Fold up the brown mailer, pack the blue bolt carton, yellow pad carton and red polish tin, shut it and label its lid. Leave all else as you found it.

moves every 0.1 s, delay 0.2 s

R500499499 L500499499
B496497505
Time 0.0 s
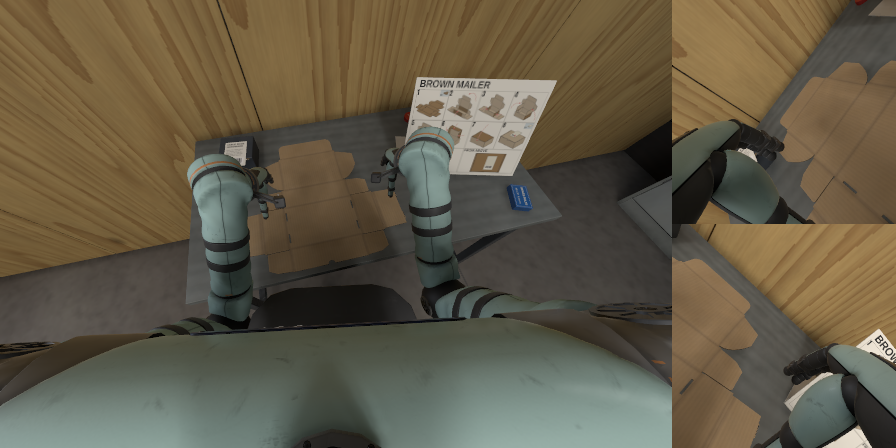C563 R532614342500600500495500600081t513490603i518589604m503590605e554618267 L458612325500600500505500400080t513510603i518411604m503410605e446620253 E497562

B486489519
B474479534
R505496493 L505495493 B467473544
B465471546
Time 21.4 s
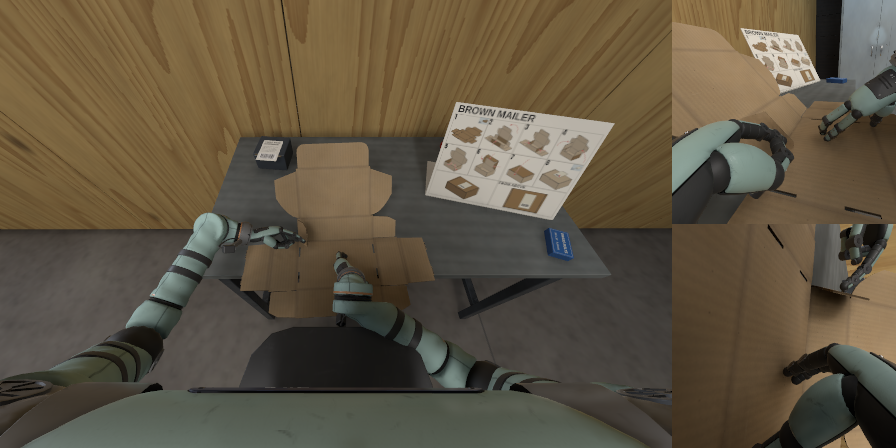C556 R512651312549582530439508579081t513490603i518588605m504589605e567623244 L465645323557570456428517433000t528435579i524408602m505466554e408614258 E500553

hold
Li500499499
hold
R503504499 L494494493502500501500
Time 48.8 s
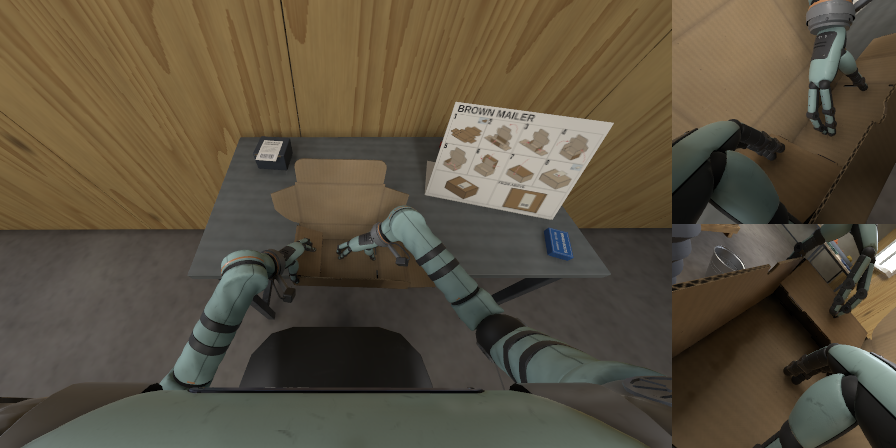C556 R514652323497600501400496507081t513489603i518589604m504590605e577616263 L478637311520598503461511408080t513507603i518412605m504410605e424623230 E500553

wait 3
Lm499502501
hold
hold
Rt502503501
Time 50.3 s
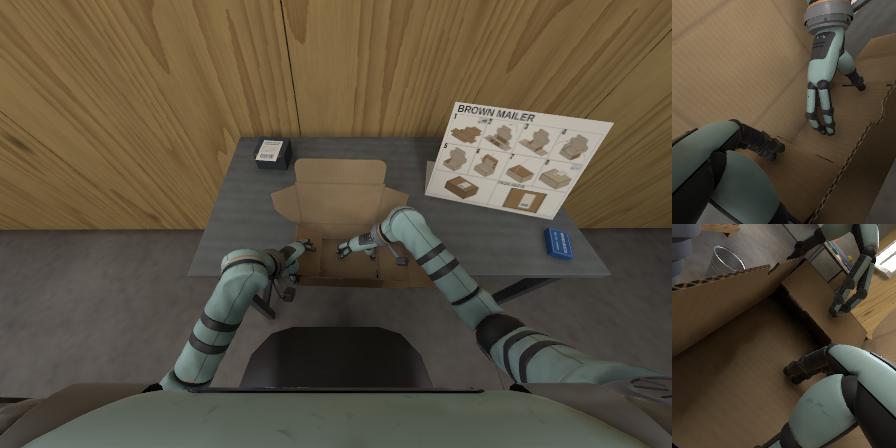C556 R514652323497600501400497507081t513489603i518589604m503590605e577616263 L478637310517599499458506409080t513506603i518412605m503411605e425623233 E500553

Rm500500501 L502493502486506512500e507497541
L501493503486505512500e509495541
L500494504488506511500t499503501e503492540
L497496505494511508500t499504501e497493529
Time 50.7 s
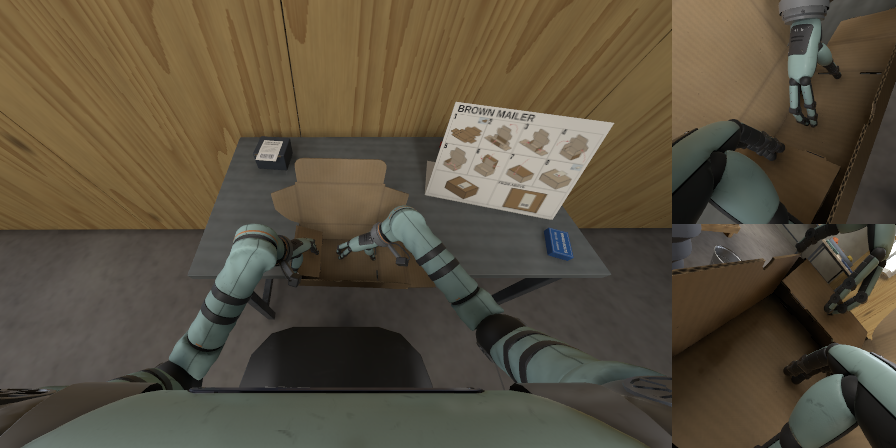C556 R514652323497600501400497507081t513489603i518589604m504590605e577616263 L479634309500598478451481415080t513506603i518412605m504411605e426622250 E500553

L496498505499515505500e493494517
L495500505502517504500t500502500m499500501
L494500505503518503500t500500501i500499500
L494501505503518501500
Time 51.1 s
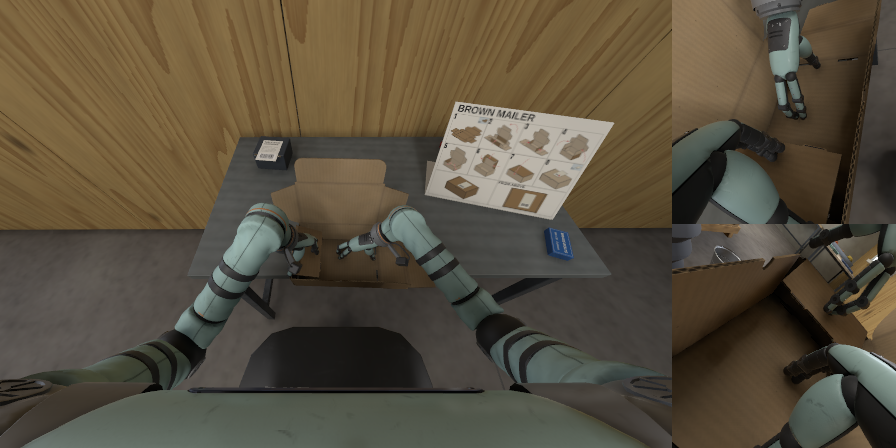C556 R514652323497600501400497507081t513489603i518589604m504590605e577616263 L477633311485596477437473427080t513510603i518412605m504412606e423619259 E500553

L494501505503517499500m499499500
L494502505504516495500m499499499
Rm499500501 L494504506504515492500e492501491
L494504506504515492500e494501491
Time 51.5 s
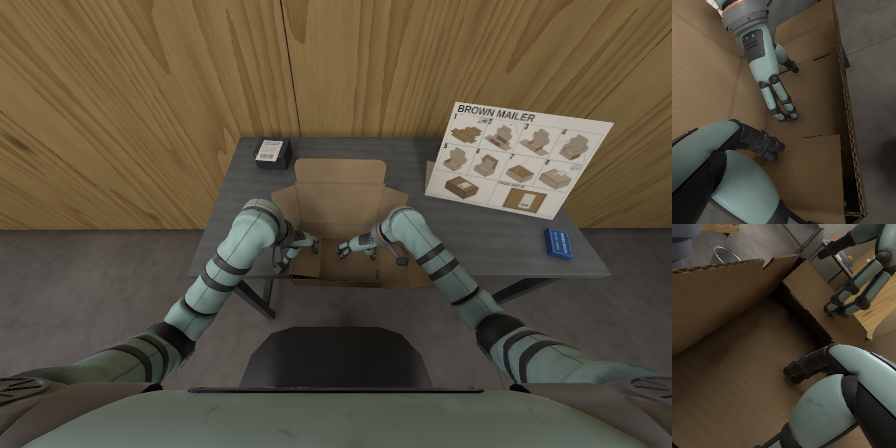C556 R514652323497600501400497507081t513489603i518589604m504590605e577616263 L475634314482598487419478445080t513509603i518412604m503412606e418617260 E500553

Rt501503500 L494504506505515492500t500496501i500505501m500502500e494501492
L495504506506514492500t500494502i500503501m500501500
L497505506508513491500t500487503i500507502m500504501
Rt502504501 L498505506509513491500t500482502i500510502m500506501
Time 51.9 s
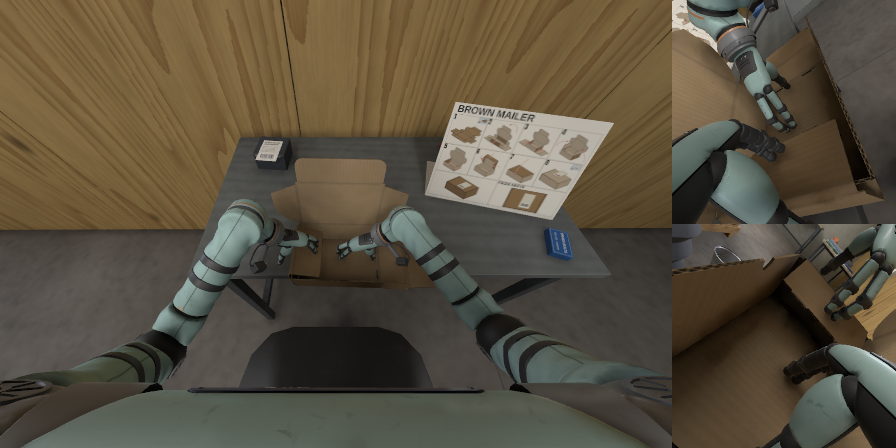C556 R514652323497600501400497507081t513489603i518589604m503590605e577616263 L473636317493600498407493465080t513507604i518415605m503412605e416618257 E500553

Rt502505502 L498505505510512491500t500481501i500512502m500507501
Rt502506502 L498505505510511490500t500486500
Rt502507502m499499502 L499505506510511490500t500493499m500503500
L499504505511510492500t501488498i499513500m500506500e506504490
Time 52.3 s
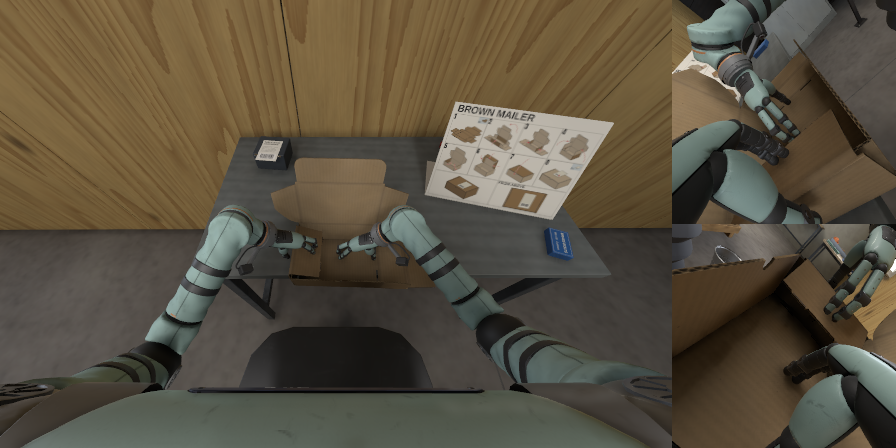C556 R514652323497600501400497507081t513489603i518589604m503590605e577616263 L473638320510599512402512483053t513487606i518422607m503419606e415619251 E500553

Rt502507502 L500504505511508493500t501488497m500506499
Rt502506501 L502503504510505495500t499514498i500499498m500504499
L504502504510502497500t498519498i500496497
Rt502504500m500499501 L505501504510500498500t498519498
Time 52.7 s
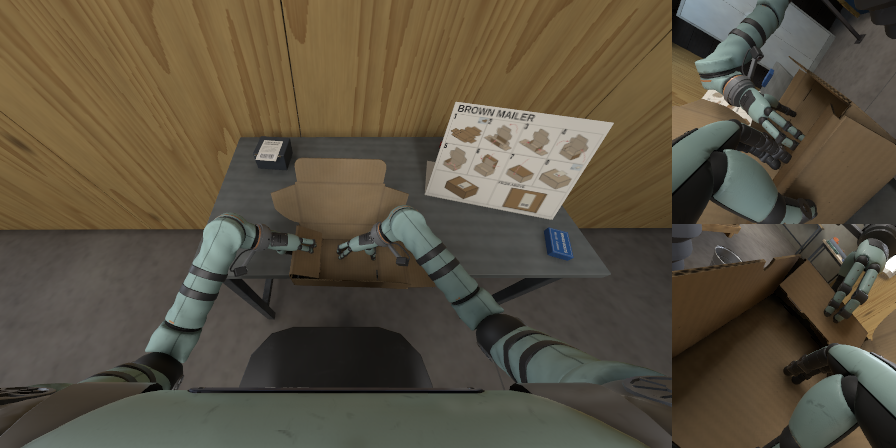C556 R514652323497600501400497507081t513490603i518589604m503590606e577616264 L474639322523594526403524498045t514484605i518428607m503425605e417621247 E500553

L504501503509499498500t499507499i500497498
Rt501503500 L503501502509500498500t500499500
L503502502509500499500t500495501i500503500m500503500
Rm500498501 L502505501506500503500t500493501i500504501m500504500
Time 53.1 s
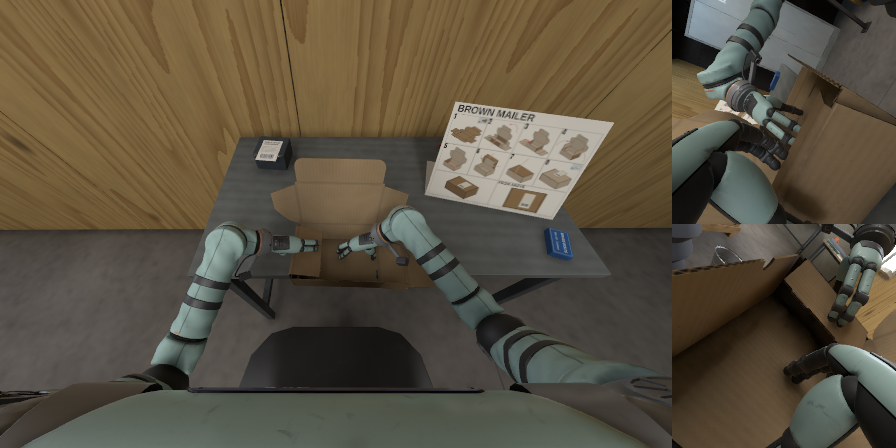C556 R514652323497600501400497507081t513491603i518589604m503591605e577616263 L475640323526588540404527502062t512499604i518423604m503425605e421622242 E500553

L501507501503500508500i500507502m500501500e507501499
Rm500498501 L499508501501500508500t501493500i500508501m500501500
L498507501500500507500t501493500i500508501m500501500
Rm500497501 L498507501500500506500t501493500m500502500
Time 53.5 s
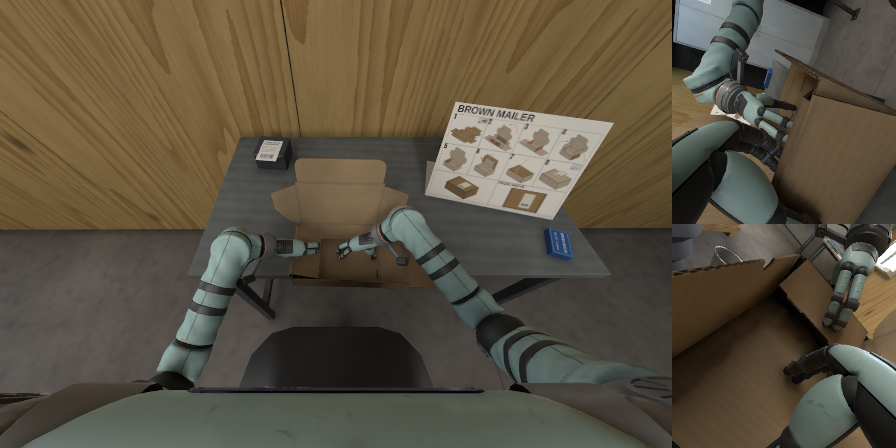C556 R514652323497600501400497507081t513490602i518589604m503590605e577616264 L476643324519587545402520504053t512494605i518428605m503428605e424623241 E500553

L498506501500500505500t500494500i500506500m500503500
L498505501500500505500t500494500i500506500m500504500
L497504501500500505500t500494500
L497504501500500505500t501494499i500506499m500504499
